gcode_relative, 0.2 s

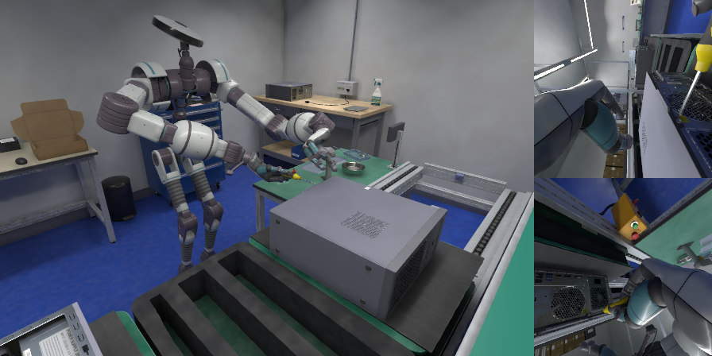R 804 -32 1010, 97 21 14, -2 64 -77, 7, tips 23 38 153, 25 75 155, 9 56 79. L 1013 -59 1109, 83 -30 -48, 15 93 -32, 24, tips 21 -27 153, 22 -89 155, 9 -54 93. Base. Camera 1519 -888 1496, -63 66 -41, 72 69 -1

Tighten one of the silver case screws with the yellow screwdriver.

T1 G91 G1 X0.5 Y-0.1 Z0.6 A-16.6 B0.3 C-0.3 S0.0
T2 G91 G1 X0.0 Y0.0 Z0.0 A0.0 B0.0 C0.0 S23.7
